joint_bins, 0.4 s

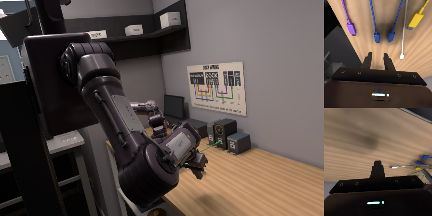R joints -3 45 -31 115 -38 -53 68, 414 -170 89, 42 13 -90, -30 95 0, 0. L joints 35 31 -55 83 -70 -19 19, 428 48 72, -8 -45 -89, 99 -16 0, 34. Torso joints 927. Base. Camera -87 -779 554, 52 83 -22, 82 -55 -15

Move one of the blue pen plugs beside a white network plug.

128 128 128 128 128 128 128 0 129 124 129 123 129 130 129 78 128 128 128 128
